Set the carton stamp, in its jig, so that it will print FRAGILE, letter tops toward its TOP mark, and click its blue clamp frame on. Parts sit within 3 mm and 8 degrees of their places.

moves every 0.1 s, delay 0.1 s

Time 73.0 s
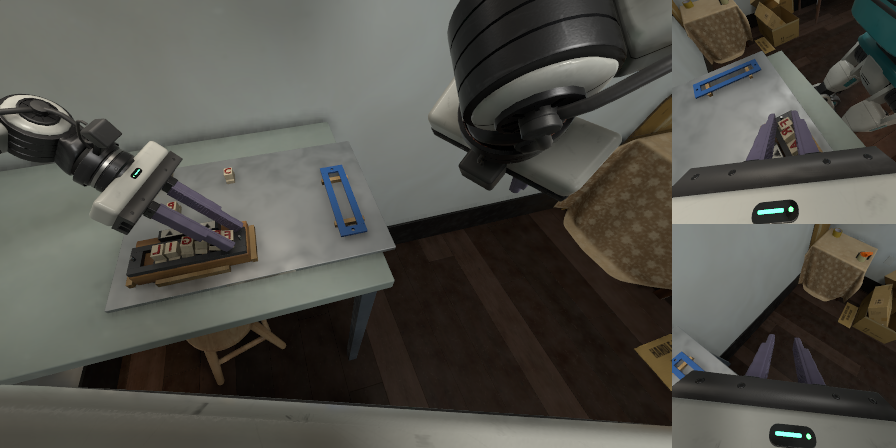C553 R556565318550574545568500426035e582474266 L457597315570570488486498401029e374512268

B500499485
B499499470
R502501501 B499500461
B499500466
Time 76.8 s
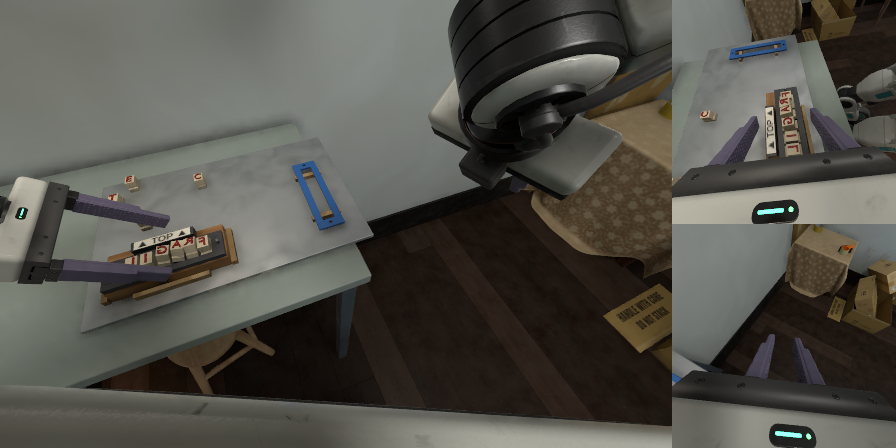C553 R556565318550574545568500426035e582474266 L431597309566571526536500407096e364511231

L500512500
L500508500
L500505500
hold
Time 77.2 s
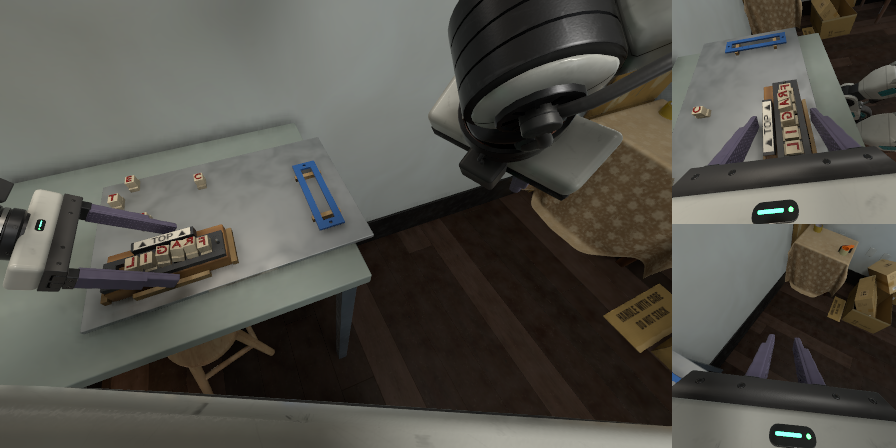C553 R556565318550574545568500426035e582474266 L431602309566571526536500407096e363514233

L499501500
L500501500500500500460
L500500500500500500460
L500500500500500500460
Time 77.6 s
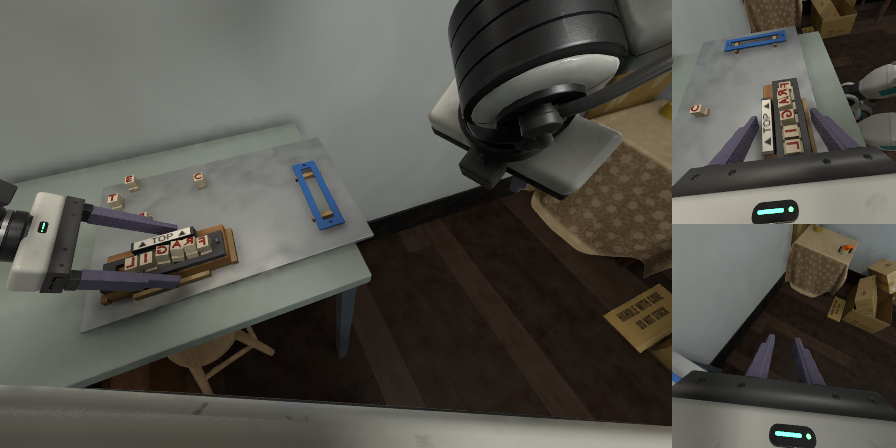C553 R556565318550574545568500426035e582474266 L431603309566571525536500407096e363515233

hold
L500500500500500500460
L500500500500500500490
L500500500500500500490
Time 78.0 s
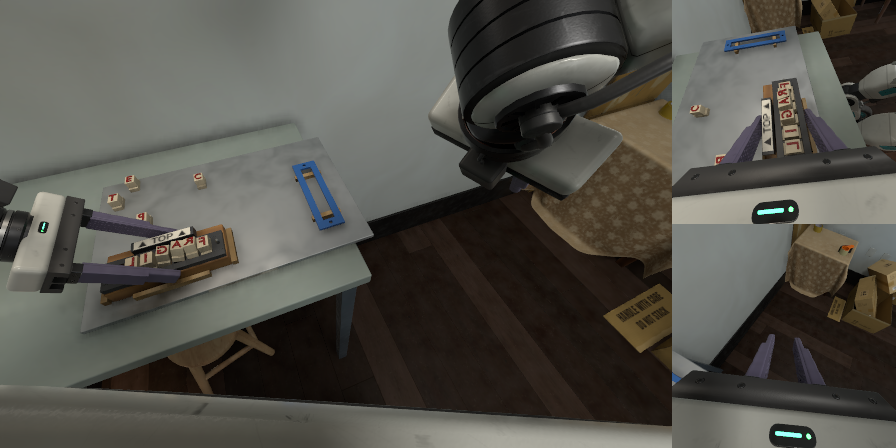C553 R556565318550574545568500426035e582474266 L431603309566571525536500407075e363515233

L500500499500500500490
L499500497
L498500494
L497500491
L496500487
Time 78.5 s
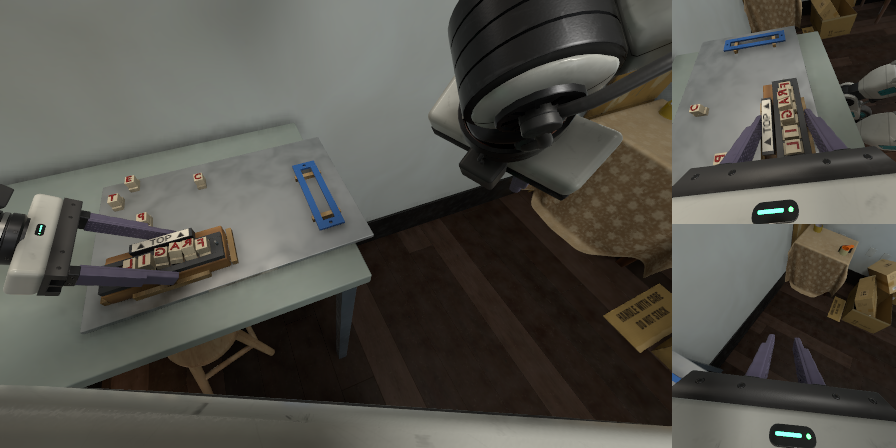C553 R556565318550574545568500426035e582474266 L430603308566570526536501407075e363514232

L494500481
L493500478
L493500479
L493501479
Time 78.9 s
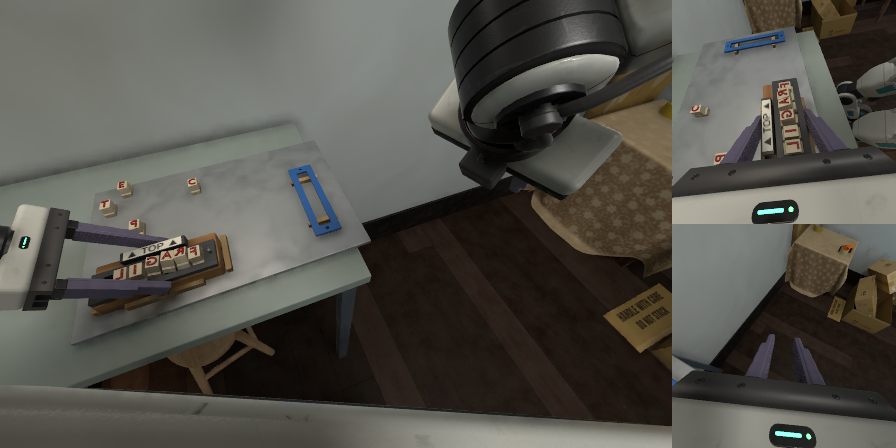C553 R556565318550574545568500426035e582474266 L429603304566570527537501407075e365510228

L493501479
L494501481
L495501484
L497500487
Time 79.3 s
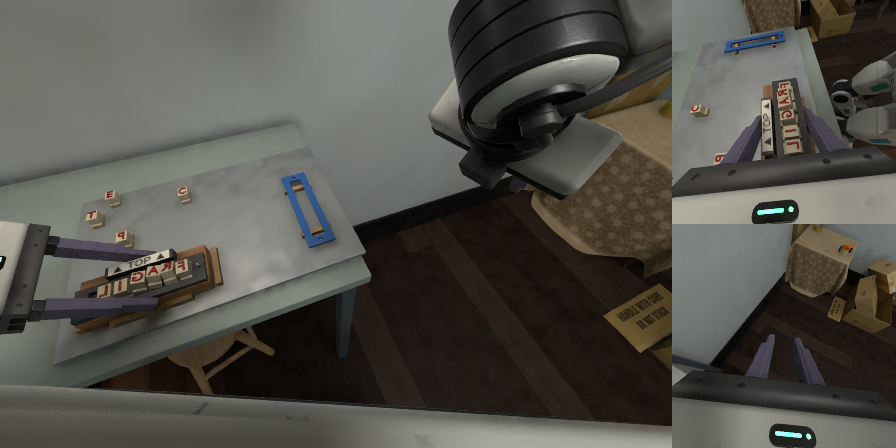C553 R556565318550574545568500426035e582474266 L426603297566570527537501407075e366507223

L498500489
L498501491
hold
hold
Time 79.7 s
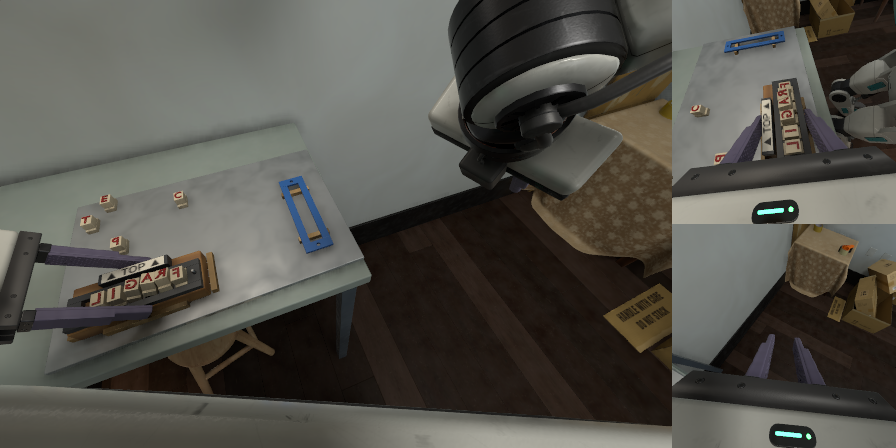C553 R556565318550574545568500426035e582474266 L425603295566570527537501407075e367506221

hold
L499500496499501500500
L500500499500500500515
hold
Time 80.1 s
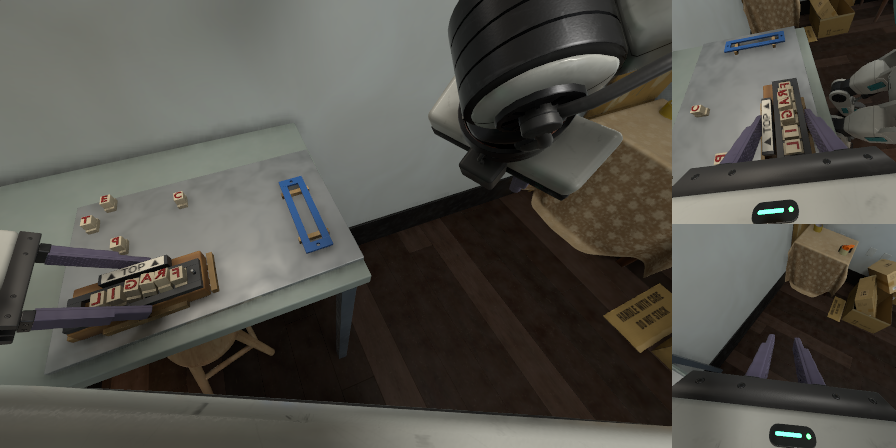C553 R556565318550574545568500426035e582474266 L425603295566570527537501407075e367506221

hold
hold
L500498500
L500489501
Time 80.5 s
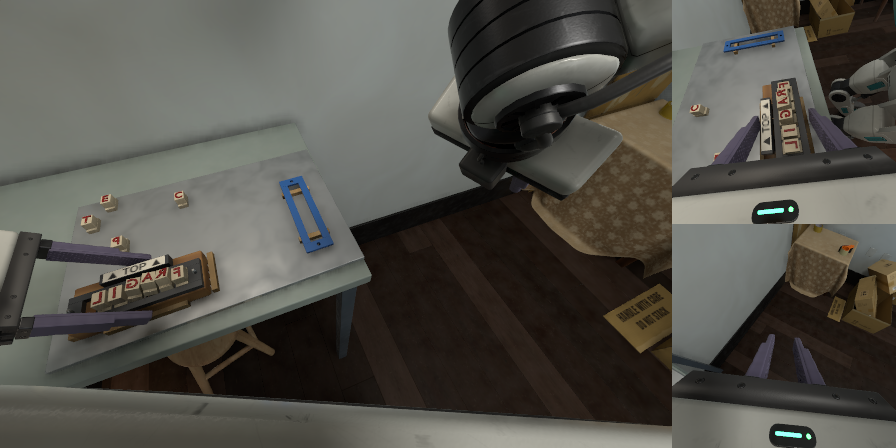C553 R556565318550574545568500426035e582474266 L425603295566570527537502407090e367506221

L500479501
L500474500
L501474499499500500460
L501481500495501502460
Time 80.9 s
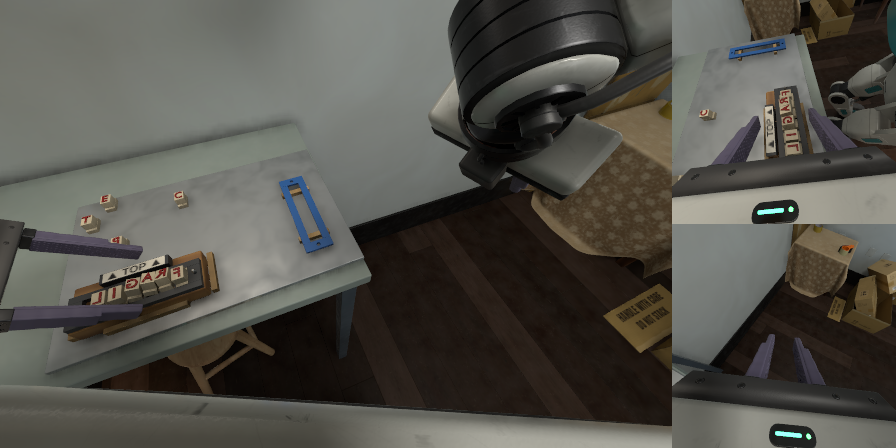C553 R556565318550574545568500426035e582474266 L425595295566570527537502407090e369502218

L502489500492501505460
L502496499490501506500e507481518
L502500499490500506460
L501501500490500506478
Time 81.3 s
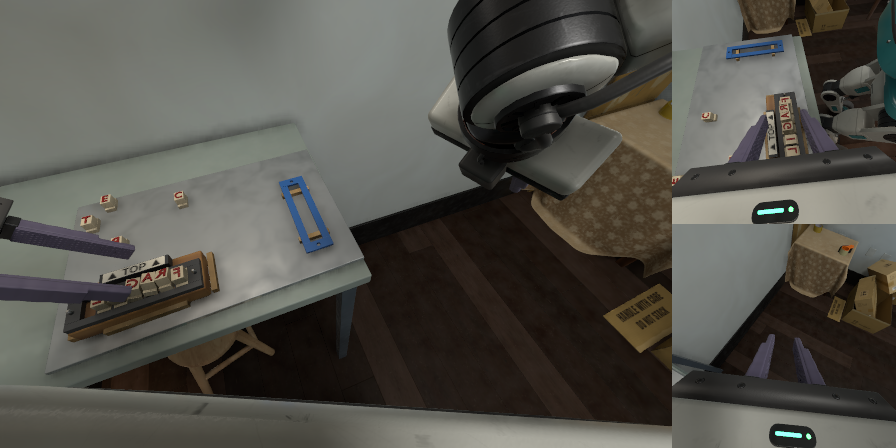C553 R556565318550574545568500426035e582474266 L426589294561577519536494407050e373494222

L501501499491501506500
L500503499494501504500
L500504499
L500503499
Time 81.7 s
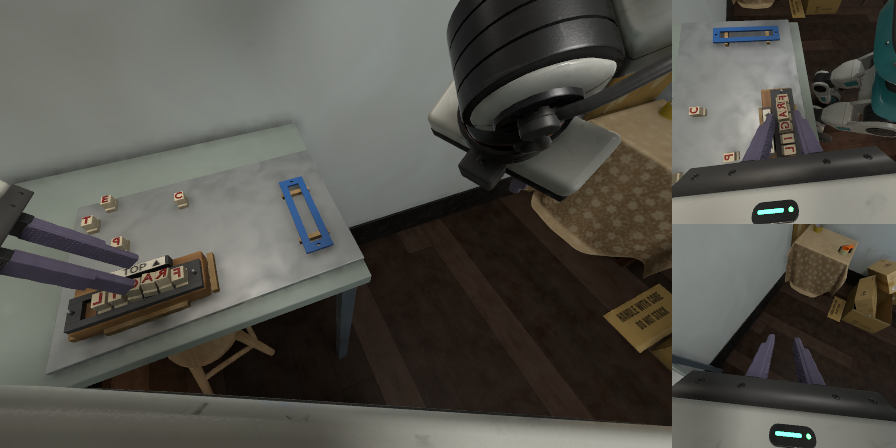C553 R556565318550574545568500426035e581474266 L426590294554584508536485408028e375489230

hold
L500500500
hold
hold
L499505500501499498500
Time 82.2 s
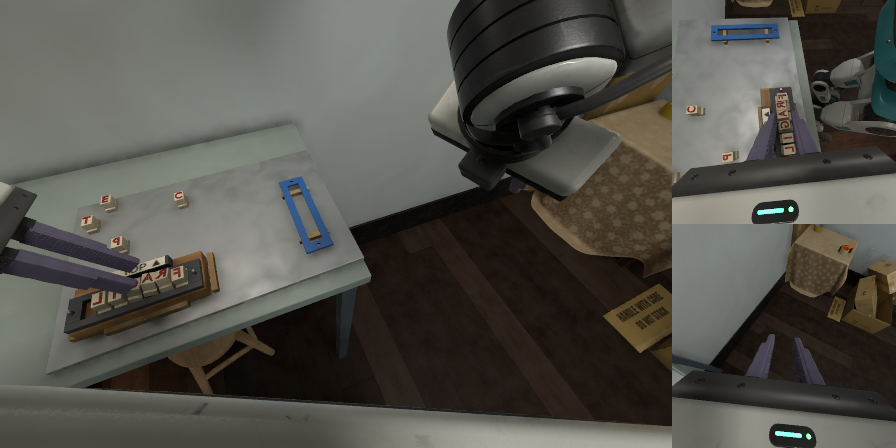C553 R556565318550574545568500426035e582474266 L426591294554584508536485408028e375490230

L498509500501499497500
L498509499
L499508499
L499506498
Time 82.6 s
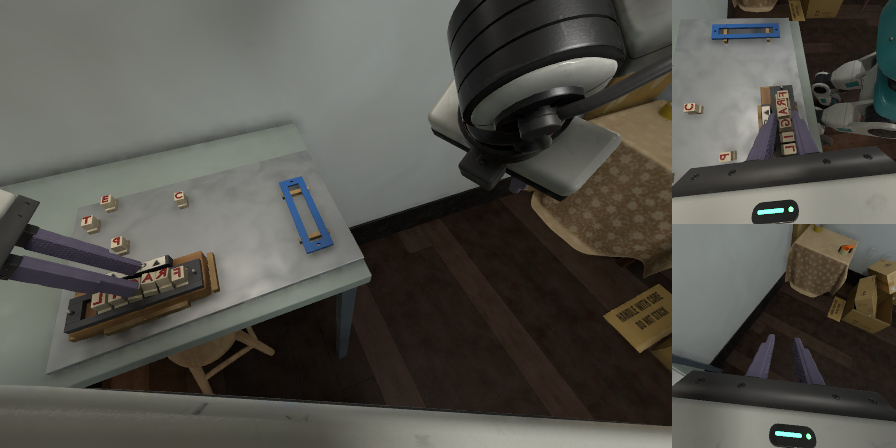C553 R556565318550574545568500426035e582474266 L426594294557582509537484408028e373493230

L499504499
hold
hold
L500500500
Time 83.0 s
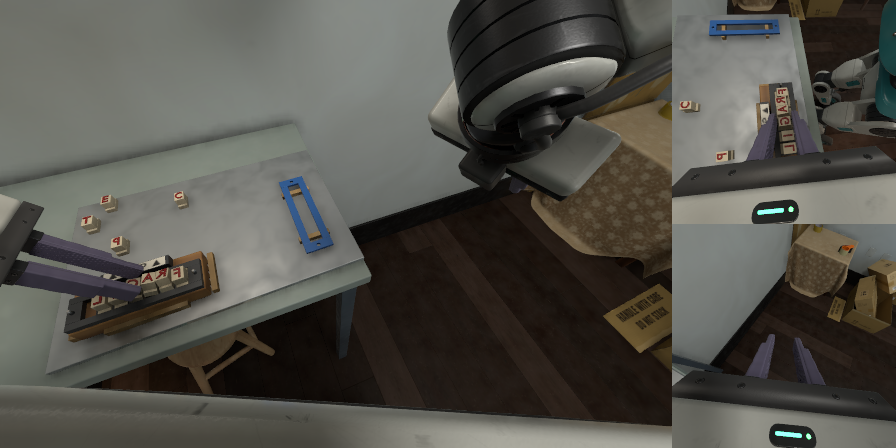C553 R556565318550574545568500426035e582474266 L425596293557582509537485408028e373494231

hold
hold
L500500500500500500472
hold
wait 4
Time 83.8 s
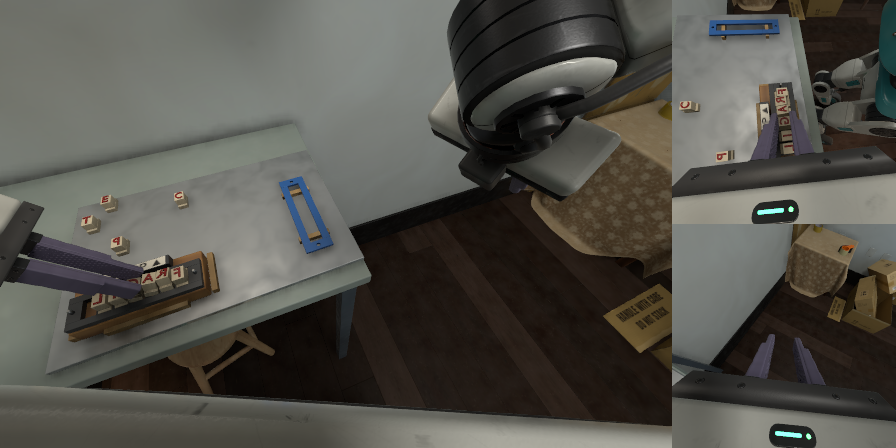C553 R556565318550574545568500426035e582474266 L425596293557582509537485408021e373494231

L500500500501500499500
L499499499504499497500
L499497499507499496500
L499496499510500494500
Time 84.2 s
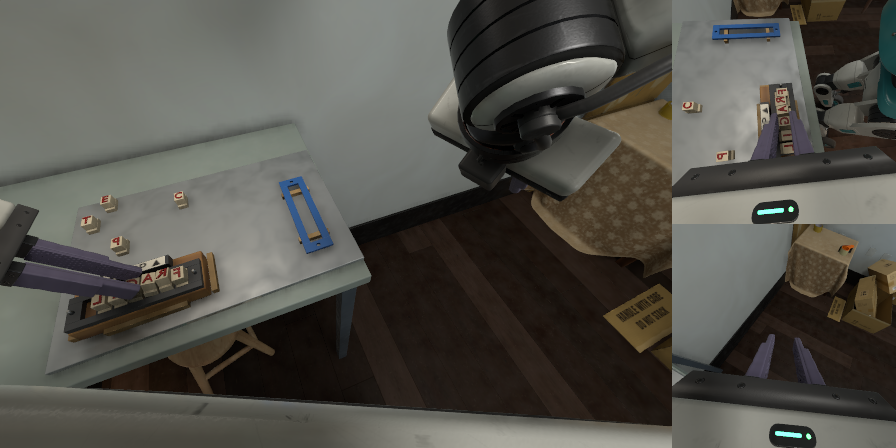C553 R556565318550574545568500426035e582474266 L425596293559580513537487408021e372494228

L499495498511500493500
L499495498512500492500
L499496498511500493500
L499497498510499494500
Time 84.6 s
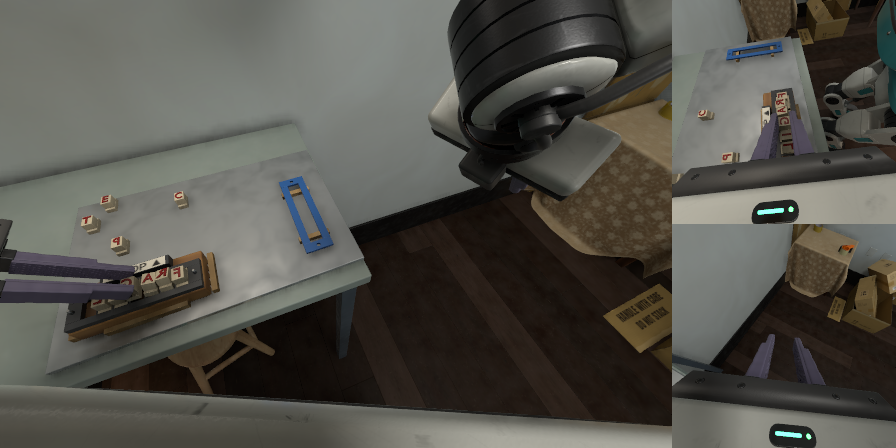C553 R556565318549574545568500426035e582474266 L425593292567569526536500407021e370500217

L499497499507499495500
L499498499504500497500
L499500499502500498500
L500500500501500499500
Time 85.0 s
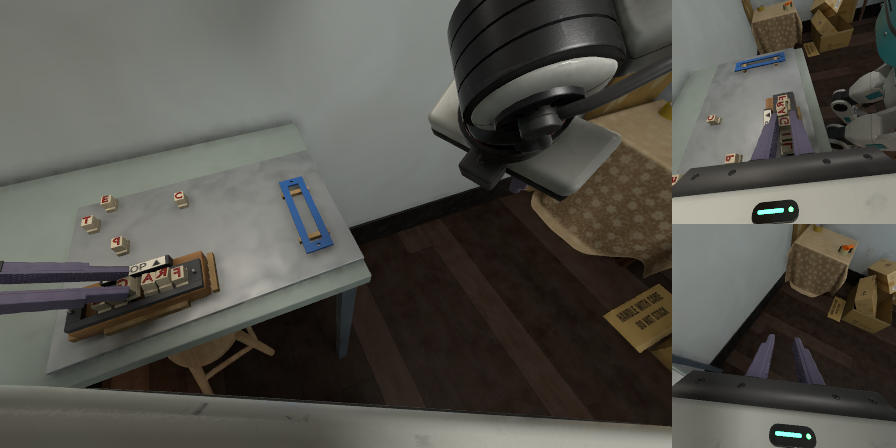C553 R556565318549574545568500426035e582474266 L424592292571562533537506407021e370504211

hold
hold
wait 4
L500503500
L500506500
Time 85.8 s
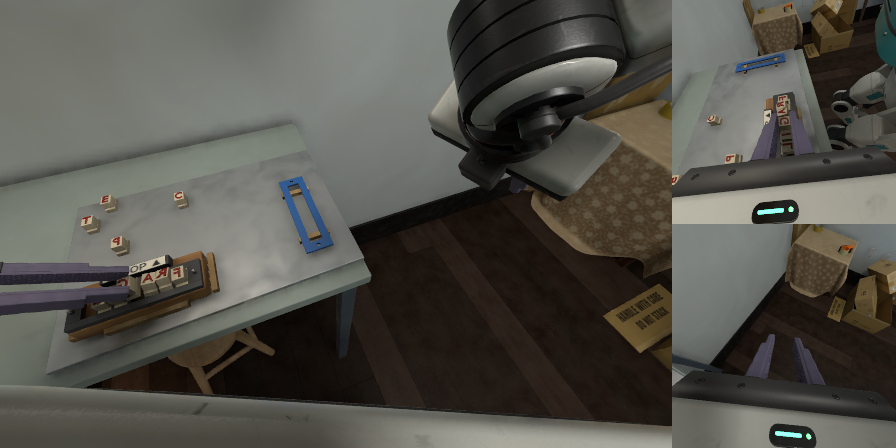C553 R556565318550574545568500426035e582474266 L424592292571562533537506407021e370505211

L501506499
L501503498
L500501498
L499502499499500501500
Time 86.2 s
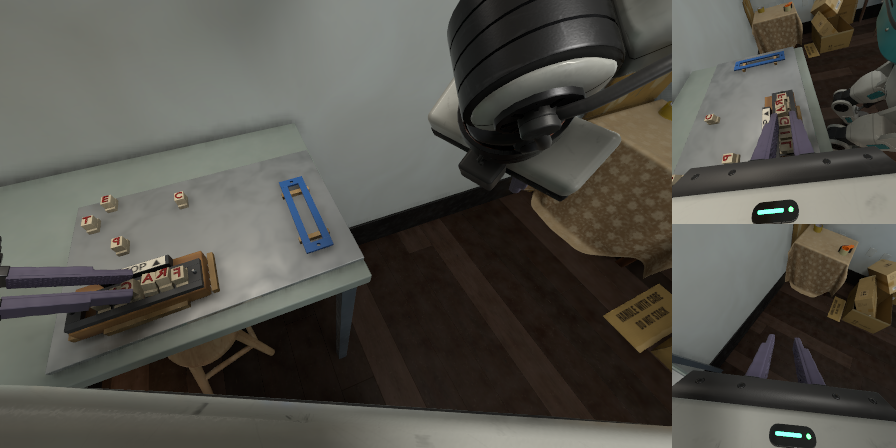C553 R556565318550574545568500426035e582474266 L424595292571561533538507408021e369505211

L499503500496501503500
L500504501493501505500
L500505501493500506500
L501504501495500505500
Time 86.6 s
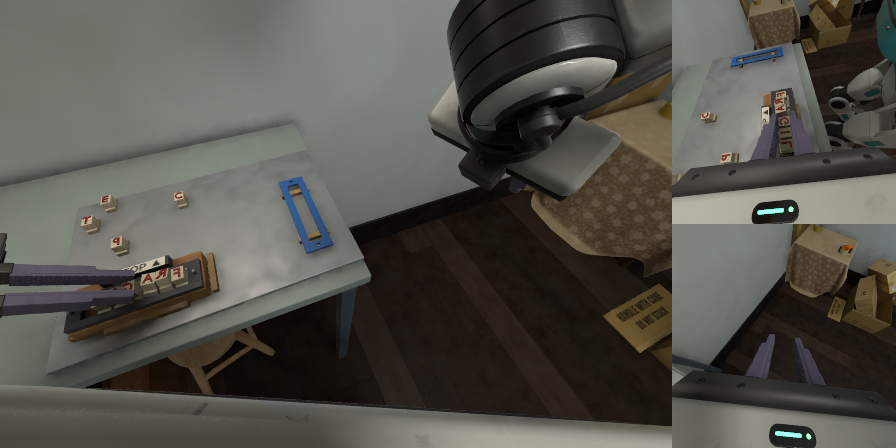C553 R556565318550574545568500426035e581474266 L424595292569566529537503407021e369504214

L500502501497500503500
hold
hold
L500501500500500500510
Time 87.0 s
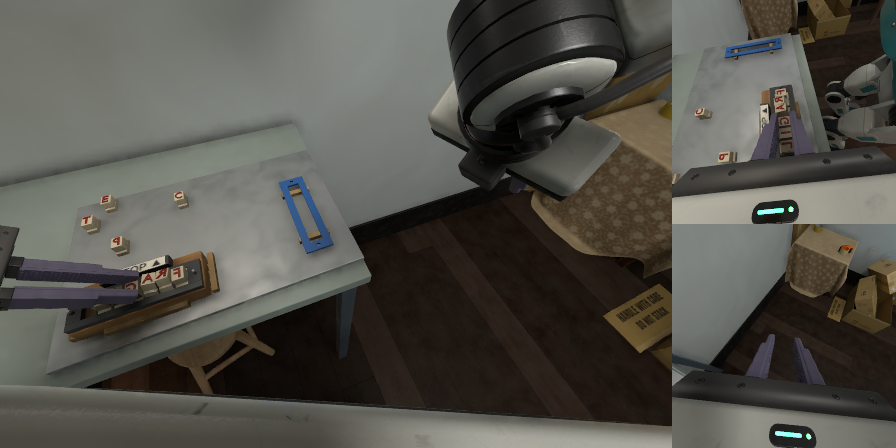C553 R556565318550574545568500426035e581474266 L425597292566571526537500407021e369501217

L500501500500500500507
hold
hold
hold
hold
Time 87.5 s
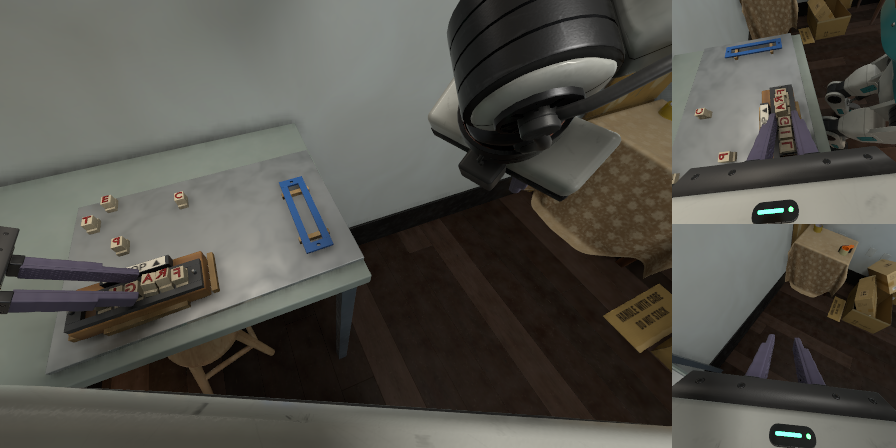C553 R556565318550574545568500426035e582474266 L425597292566571526537500407028e369502217

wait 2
L500489500
L500479501499500500500
L504482503495500502500
L508491506490500504500e505485522
